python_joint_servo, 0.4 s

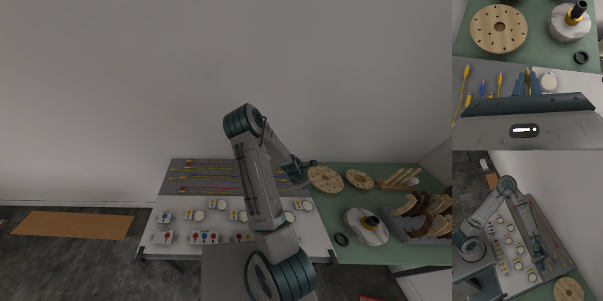R joints -18 52 -52 125 0 7 66, 415 -306 107, -5 -63 -78, -99 -8 13, 11. Torso joints 569. Base. Camera 5 144 785, 72 -5 -69, -7 -100 0
arm.servo_j([-0.311, 0.901, -0.900, 2.184, 0.003, 0.124, 1.149])
arm.gripper.move(0.011)
torso.move(0.569)
base.move(0.000, 0.000, 0.000)

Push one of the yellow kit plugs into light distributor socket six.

arm.servo_j([-0.190, 0.615, -0.804, 2.214, -0.165, 0.316, 0.874])
arm.gripper.move(0.000)
